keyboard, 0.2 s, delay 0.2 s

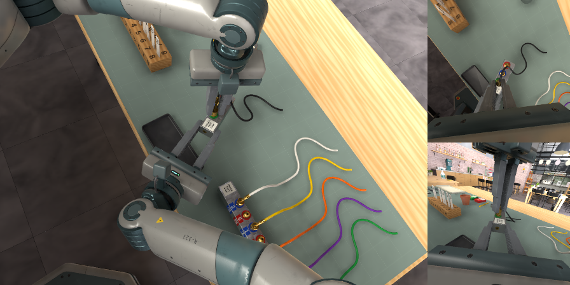R 68 647 314, 45 27 85, 88 0 -47, 35. L 82 603 350, -1 100 -1, 99 1 10, 15. Camera 731, 12 91 40, 99 -13 0

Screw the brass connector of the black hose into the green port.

R> x10 L> e24 x6
